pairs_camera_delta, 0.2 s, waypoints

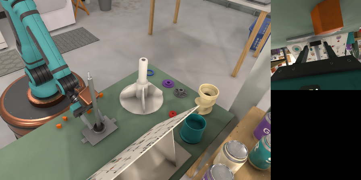R -168 142 832, 63 76 -18, 72 -47 51, 52. Base. Camera 724, 2 -72 -69

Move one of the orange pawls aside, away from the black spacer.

position x=-27 y=-30 z=+11 rotation rx=+1.5 ry=-1.0 rz=+1.1
